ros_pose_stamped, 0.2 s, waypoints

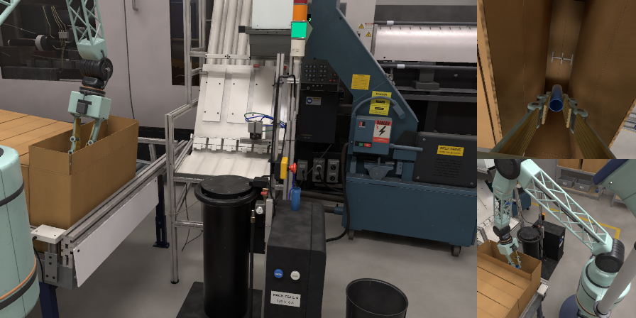R 630 91 818, -28 13 -95, 0 -99 -13, 30. Base. Camera -624 -716 1268, 94 17 -30, 18 -98 2
pose: {position: {x: 0.6298, y: 0.0912, z: 0.8178}, orientation: {x: -0.988, y: -0.008, z: 0.139, w: 0.065}}
gripper: {position: 0.0305}
base: {forward: 0.0000, left: 0.0000, turn_left: 0.000}

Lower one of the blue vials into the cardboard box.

pose: {position: {x: 0.6306, y: 0.0974, z: 0.7637}, orientation: {x: -0.989, y: -0.006, z: 0.130, w: 0.066}}
gripper: {position: 0.0000}
